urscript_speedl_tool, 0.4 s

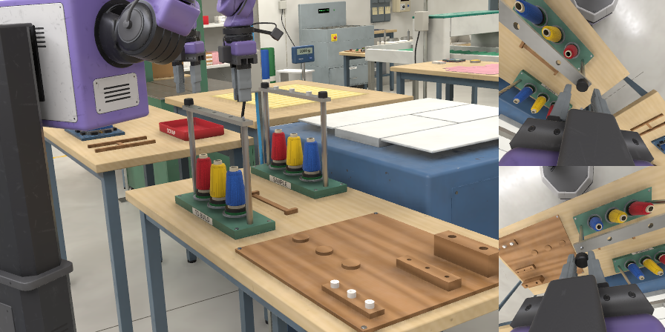R -28 212 1477, 0 100 0, -34 0 94, 24. L -177 224 1750, 0 100 0, -89 0 46, 40. Base. Camera 534, -1 25 97, 100 6 0

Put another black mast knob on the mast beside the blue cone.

speedl(in_tool([0.000, 0.000, 0.052, 0.00, 0.00, 0.00]), a=5) # right
rq_move(255) # right
speedl(in_tool([0.004, 0.001, 0.044, 0.00, 0.00, 0.00]), a=5) # left
rq_move(148) # left
set_base([0.000, 0.000, 0.000])
